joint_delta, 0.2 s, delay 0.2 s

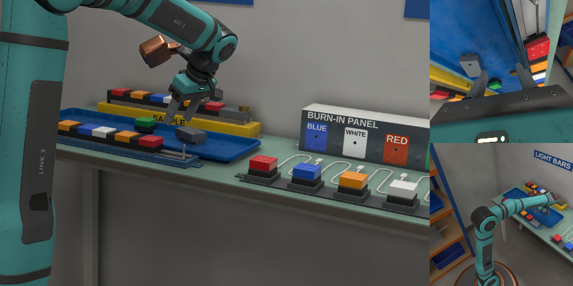R joints 7 4 106 29 68 -91, 701 18 86, 13 44 -89, -96 29 1, 60. Camera -712 -676 453, 89 37 -26, 40 -92 5

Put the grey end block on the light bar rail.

R498555447502432611500
